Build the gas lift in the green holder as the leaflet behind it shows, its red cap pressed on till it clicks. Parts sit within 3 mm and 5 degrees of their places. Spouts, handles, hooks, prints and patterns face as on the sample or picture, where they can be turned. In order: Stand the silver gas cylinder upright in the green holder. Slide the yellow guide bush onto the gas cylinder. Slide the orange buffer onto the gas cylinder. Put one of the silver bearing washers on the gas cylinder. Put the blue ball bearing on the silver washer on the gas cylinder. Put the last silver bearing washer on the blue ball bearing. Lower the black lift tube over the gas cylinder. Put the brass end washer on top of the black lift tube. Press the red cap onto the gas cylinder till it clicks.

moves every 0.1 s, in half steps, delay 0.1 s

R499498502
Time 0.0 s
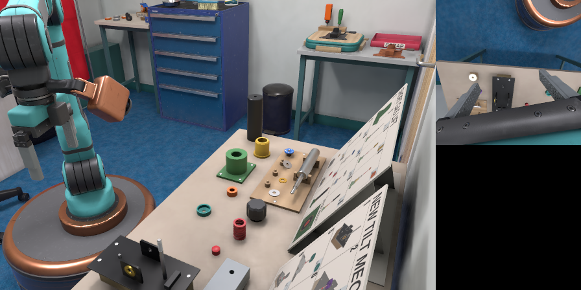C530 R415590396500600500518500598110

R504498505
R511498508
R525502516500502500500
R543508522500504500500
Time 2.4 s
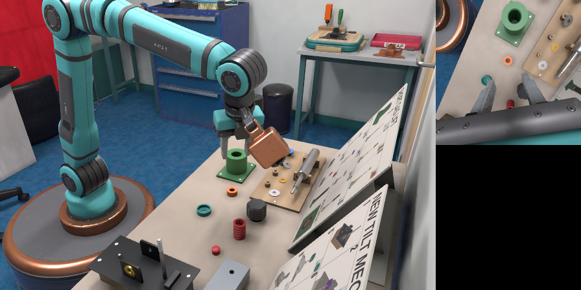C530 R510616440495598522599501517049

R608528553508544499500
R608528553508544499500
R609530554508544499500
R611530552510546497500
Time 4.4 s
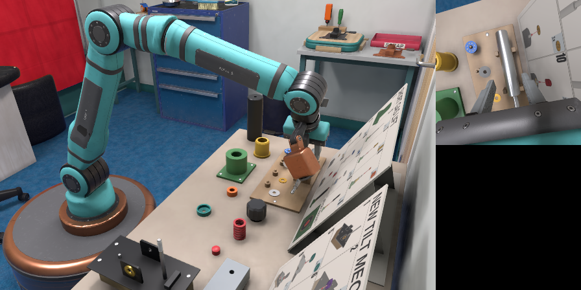C530 R557632462516594530588500453049

hold
R499498502
R500504503
R504514505
R506532509
R507546510
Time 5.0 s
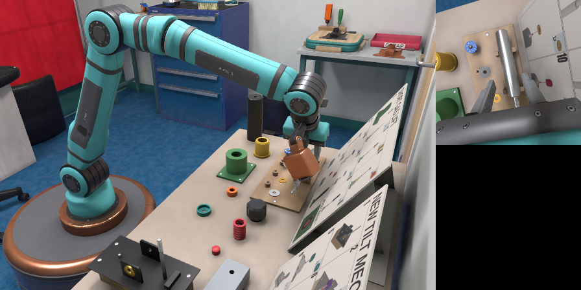C530 R557633462516594530588500453049

R506550509
R504544508
R501532506
R501520506
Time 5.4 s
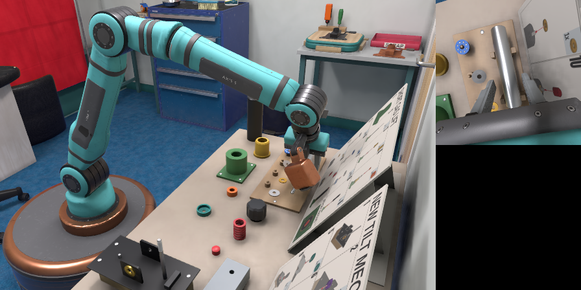C530 R558642463516594530588500453049

hold
R499502502
hold
hold
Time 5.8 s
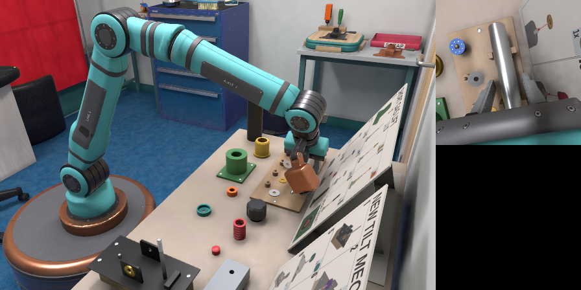C530 R558645464516594530588500453049

R499498502500502500460
R499498502500502500460
R499496502500500500460
R499496502500500500471
hold
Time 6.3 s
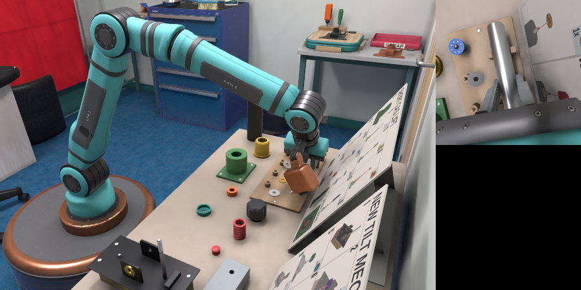C530 R558645464516594530588500452030

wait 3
R499488502
R499480502
R496462502
R492446504500498500500
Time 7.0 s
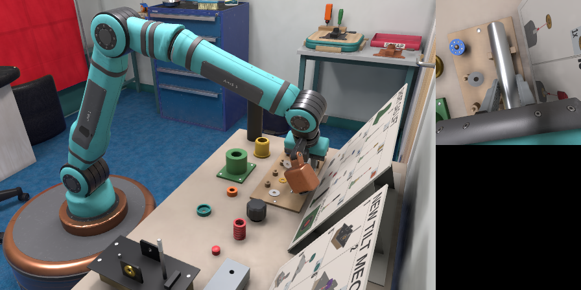C530 R559644464516594530588500452030

R476430509494494501500
R460428513489490504500
R449434515480484510500
R449442515473478512500
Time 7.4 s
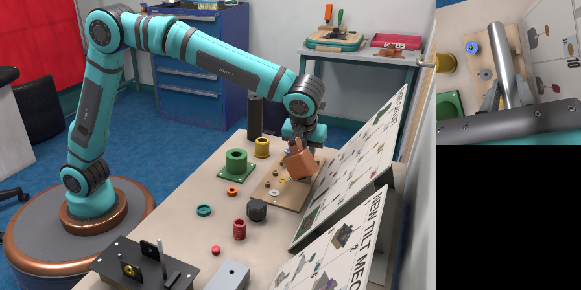C530 R555634465514595527589500455030

R453454513469476512500
R457460508467474511500
R461464506467474511500
R465466504466474509500
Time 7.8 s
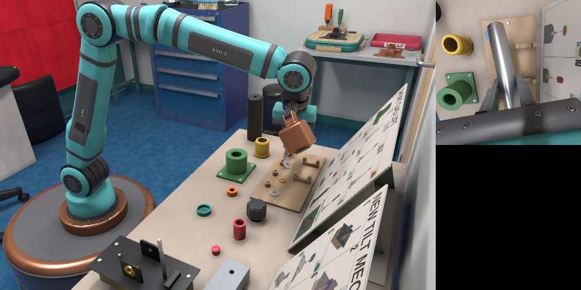C530 R546626467504599511595500468030

R465468504466476509500
R463470503465476507500
R462470504466476505500
R464470505465474504500
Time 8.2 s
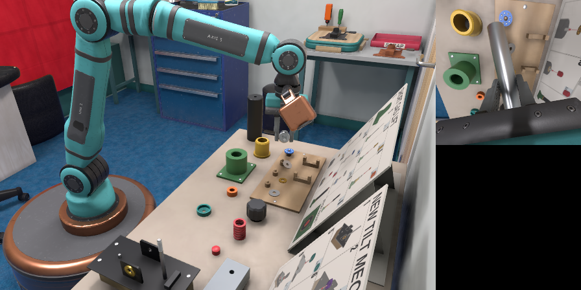C530 R540621467498599489599500483030

R465470504464474501500
R465472504464474501500
R465472504466474499500
R465472504467476498500
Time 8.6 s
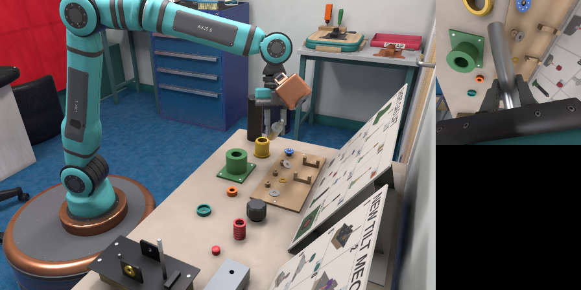C530 R533616468501593464600500502030

R464472505465476497500
R462474504466476495500
R464476505465474494500
R464476505466474492500
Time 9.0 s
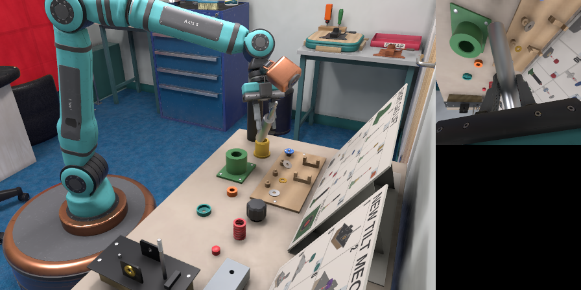C530 R528612468508585447599500515030

R464478505467474491500
R462480504468476489500
R462482504467476488500
R464482505467476488500
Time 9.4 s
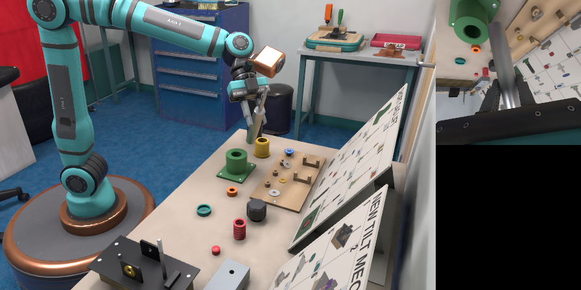C530 R521609469522571433595500531030

R462486507468474486500
R462488507469474485500
R462492507472476484500
R468496506475478484500
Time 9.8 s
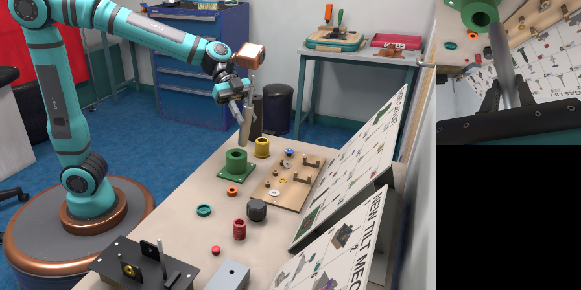C530 R514606470541551424588500548030

R474500505480482487500
R479504504483486490500
R485502504489490492500
R490502503492492494500
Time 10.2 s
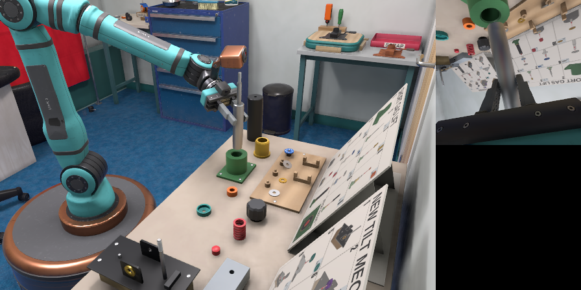C530 R510607471553537424582500557030

hold
R497498500
hold
hold
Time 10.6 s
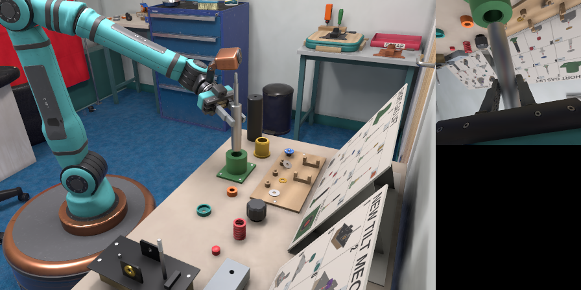C530 R509608471556534424580500559030

R497502500
R496510502
R496520502
R499524502
R499528502
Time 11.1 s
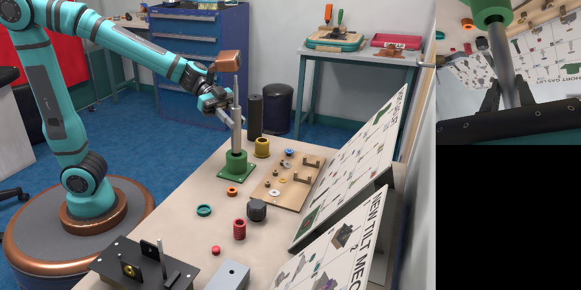C530 R509610471556534424580500559030

R497530500
R497534500
R497538500
R499536502
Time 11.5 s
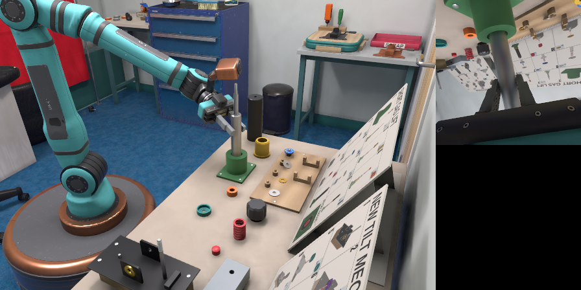C530 R509617471556534424580500559030

R497530500
R497524500
R497518500
R499516502
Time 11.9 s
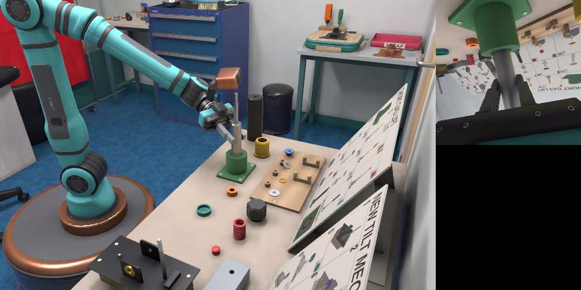C530 R509623471556534424580500559030

R498512503
hold
hold
R496498502500500500500
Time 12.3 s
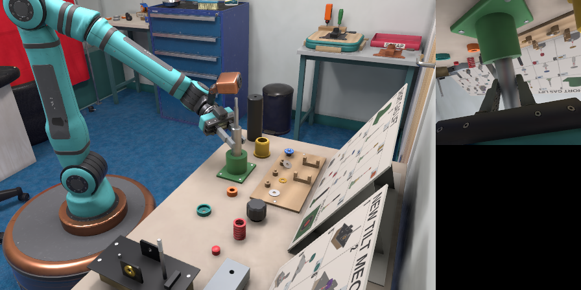C530 R509625471556534424581500559030

hold
hold
R497500500500500500515
hold
hold
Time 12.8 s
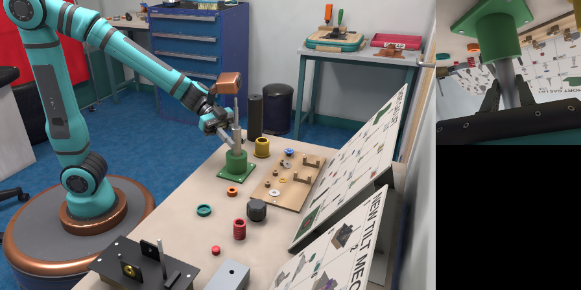C530 R509625471556533424581500559040

R499498502
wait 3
R494496505
R489492512
R479486524
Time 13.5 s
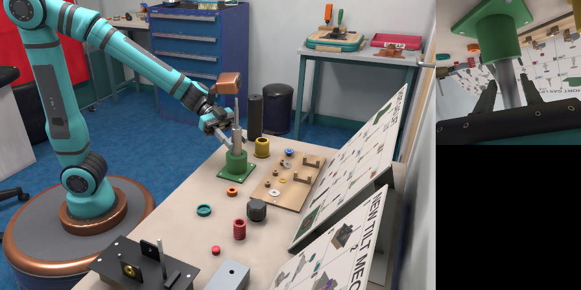C530 R509626471556533424581500559045

R474482535
R474478545503496502500
R482480551506492505504
R497484550511484508500
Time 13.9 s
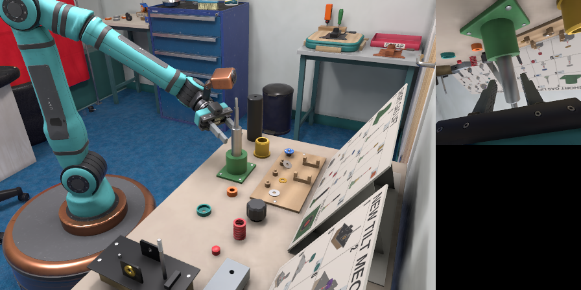C530 R505623478556535425580500560045

R511490548515476514506
R527496545518470516500
R532500544518466519506
R537504540518466519500
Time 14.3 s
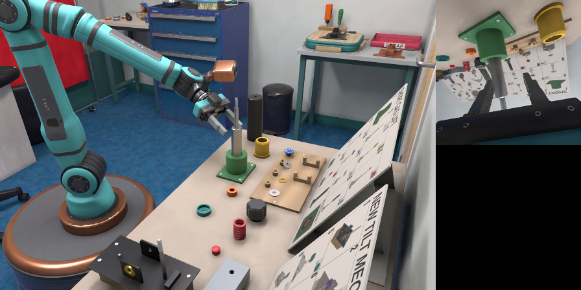C530 R507621487563546438570501571061

R540506537517466520506
R542510534517466520500
R542514531514466521500
R542516527513466522500
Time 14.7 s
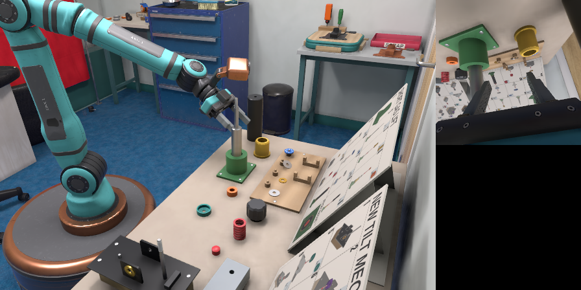C530 R514623493567559455556501583067

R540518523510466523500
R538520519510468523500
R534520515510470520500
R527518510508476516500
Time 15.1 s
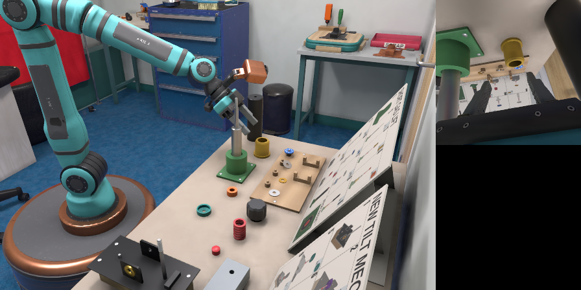C530 R522627497565571473538501593067

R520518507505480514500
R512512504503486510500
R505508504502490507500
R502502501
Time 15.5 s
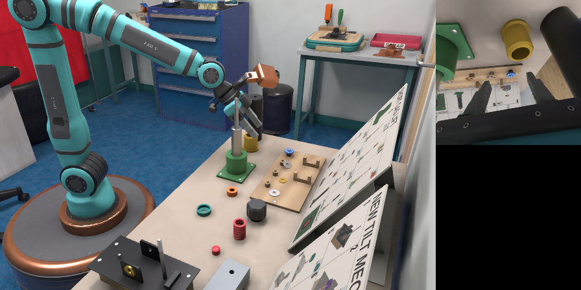C530 R526630499561578484525500597067

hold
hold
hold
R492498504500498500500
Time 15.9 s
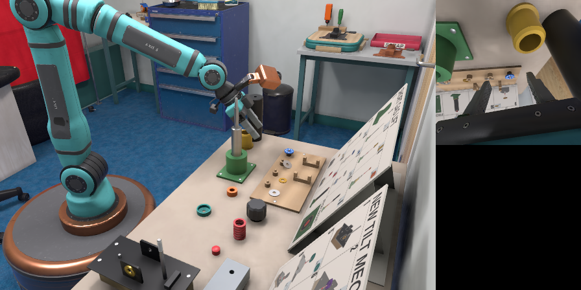C530 R527631499560579486523500597067

R488496509500496500500
R482494514498490499500
R480490517500484497500
R472488521500476497500
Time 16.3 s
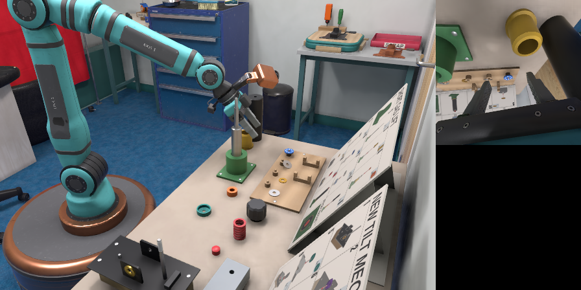C530 R524630501561578489517500598067

R468486523500470497496
R464484528500464497500
R462484531501460496500
R465494534502460497500
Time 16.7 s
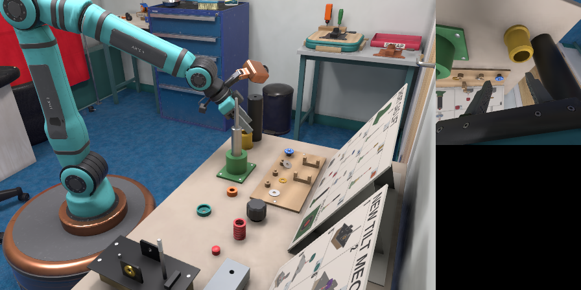C530 R518628506564577502497501600063

R469502532501462496500
R480510527502468497500
R487514520501476498500
R495512514501484498500
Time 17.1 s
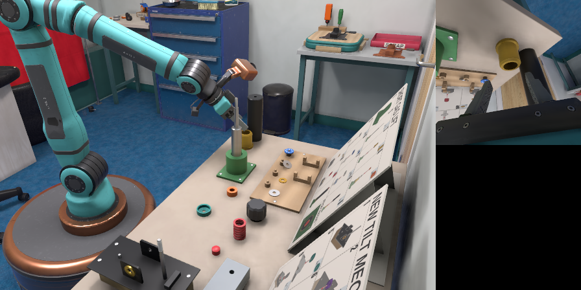C530 R514629511564576516476500597063

R497510508500488500500
hold
R499500502
hold
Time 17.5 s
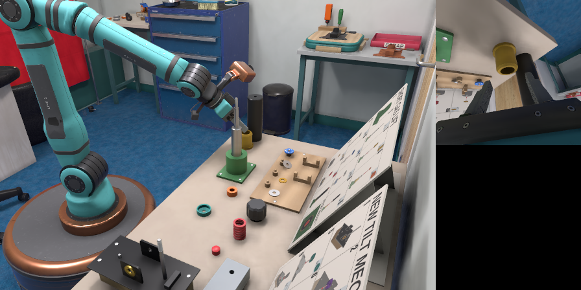C530 R514631512563576519471500596063

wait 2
R500504500
R503514502
R509528504
R514540505
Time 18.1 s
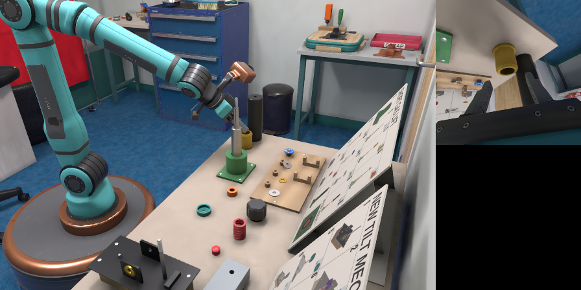C530 R515633512563576519471500596063

R515542504
R512540504
R509528504
R505518504
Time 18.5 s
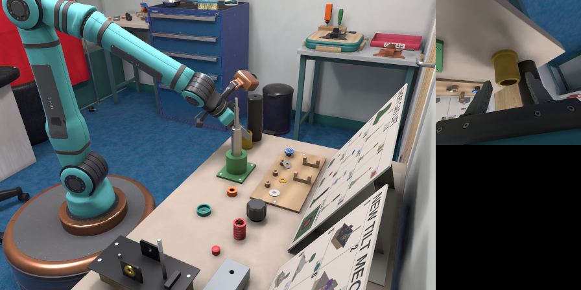C530 R517639513563576519471500596063

hold
hold
hold
R500498500501500498460
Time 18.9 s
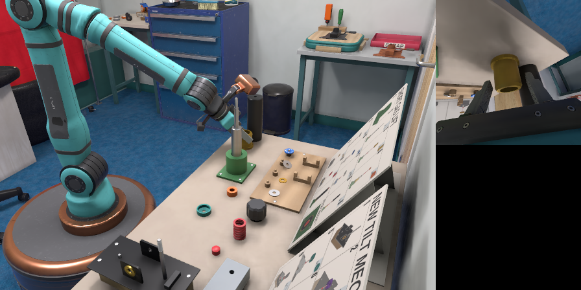C530 R518642513563576519471500596063

R500498500501500498460
R498498499500500500460
R497498500500500500490
R497498500500500500490
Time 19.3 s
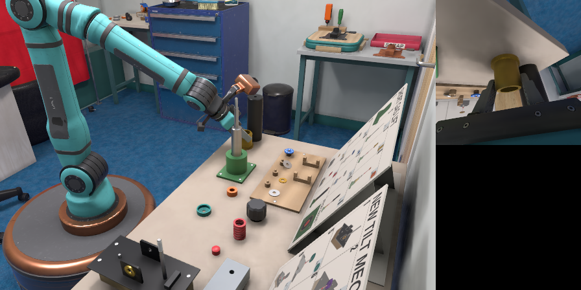C530 R518642513563575519471500596046

R499498502500500500490
hold
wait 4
R498490499
R498478499
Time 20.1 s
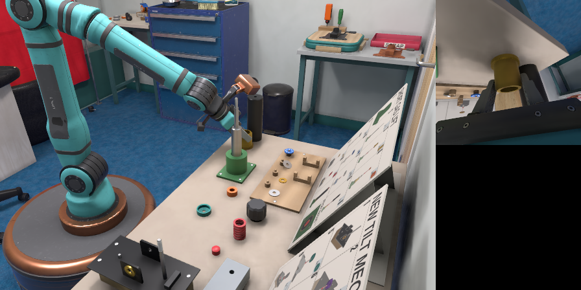C530 R518642513563575519471500596046

R495458496
R490440493500502500500
R484418485500506500500
R477400478498512499500
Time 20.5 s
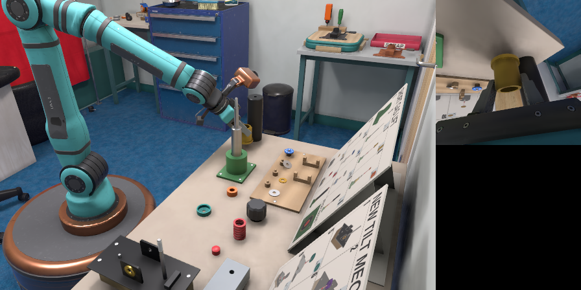C530 R517635512563576519472500596046

R475386469498516499500
R475378464498520499500
R478376456500522500500
R480376450500524500500
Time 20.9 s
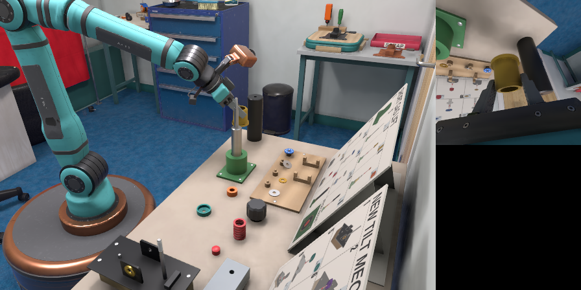C530 R513614507564576512482500598046

R482378444500522500500
R483380440498522499500
R486382435498522499500
R489388427498522499500
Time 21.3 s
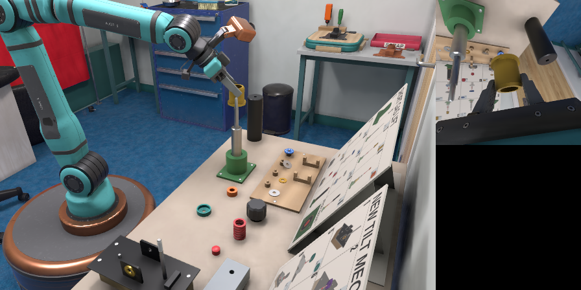C530 R510593496565576503496500600046

R493402420500522500500
R495420414500520500500
R497454418498518499500
R498488429498514499500
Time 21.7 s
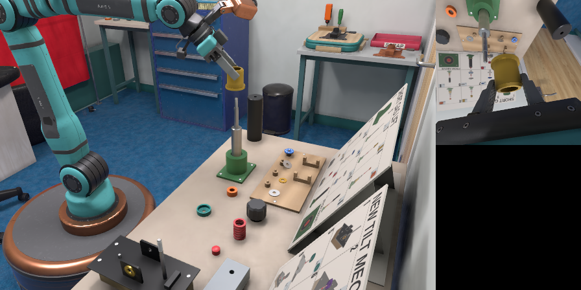C530 R509576482565576495509500600046

R497510453498510499500
R498514473
R497510490500504500500
R498504496500502500500
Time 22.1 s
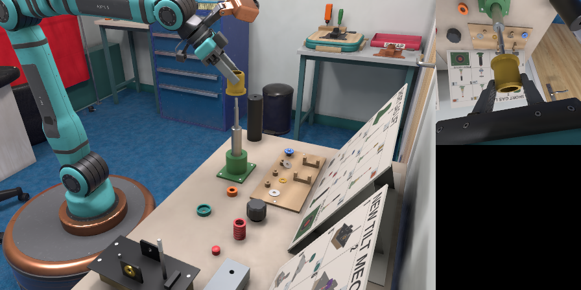C530 R509577473565575490514500599046

hold
hold
R499504502
R499514502
R499532502
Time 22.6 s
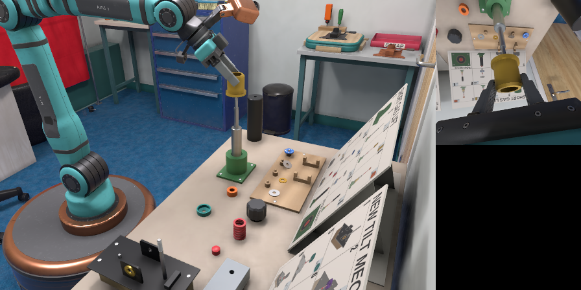C530 R509578473565575490515500599046

R499548502498500499500
R499566502
R497576500
R497576500
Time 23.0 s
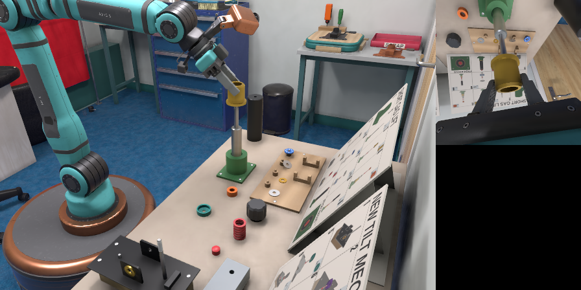C530 R509586473565575490515501599046

R497568500
R496554502
R496540502
R497528500
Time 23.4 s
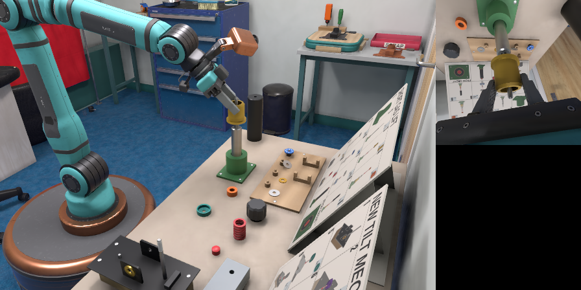C530 R509600473565575489515501599046

R499524502
R500524500
R499524502
R497534500
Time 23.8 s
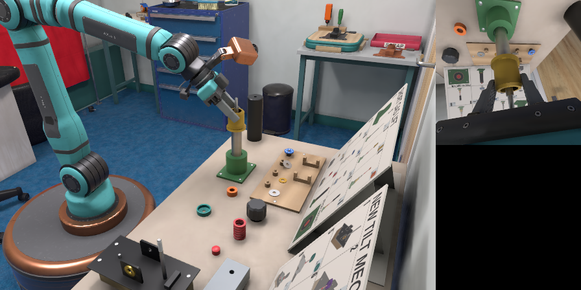C530 R509605473565575490515501599046

R497546500
R497556500
R497560500
R497556500
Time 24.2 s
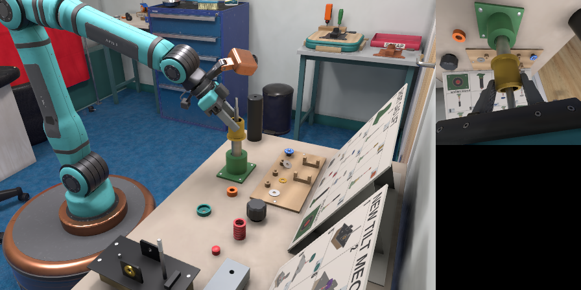C530 R509614473565575490515501599046

R499552502
R499538502
R499528502
R497518500
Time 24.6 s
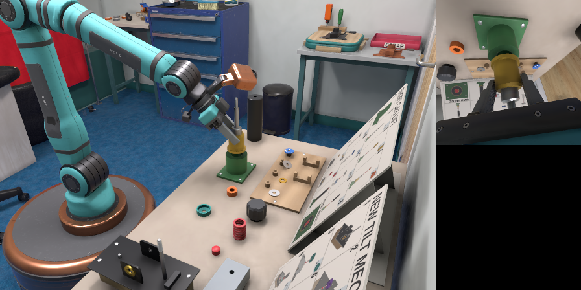C530 R509623473565575489515501599046

R497514500
hold
hold
hold
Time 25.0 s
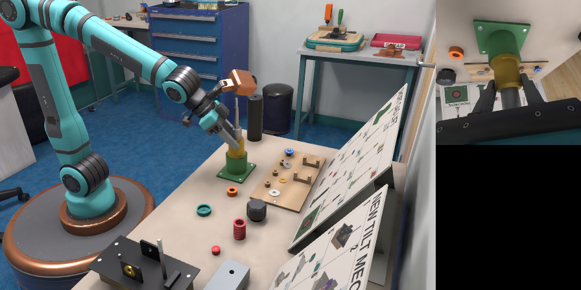C530 R509626473565575490515501599046

R499500502500500500515
hold
hold
hold
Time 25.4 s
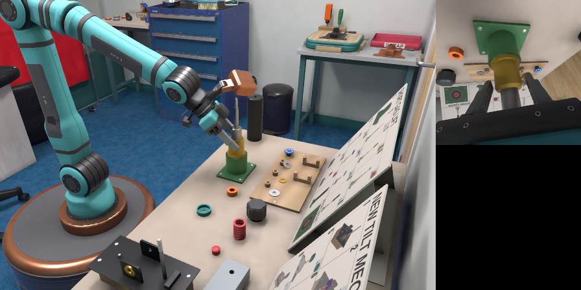C530 R509626473565575490515500599061

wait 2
R494490501
R489480502
R478466503
R468454503
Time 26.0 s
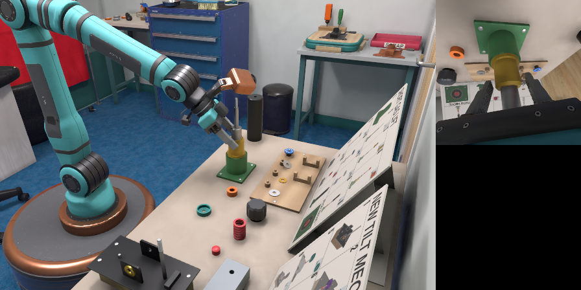C530 R507623473565575490515500599061

R457448501
R452450491500502503495
R446476462502506511500
R447508431503510520492
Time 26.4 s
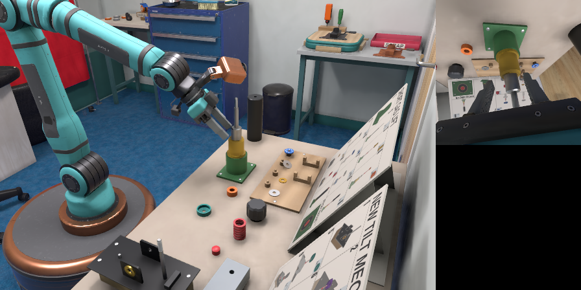C530 R500616473564576489516500599056

R463546405506514525500
R485570396507516528500
R508584406507516528500
R523586422505514526500
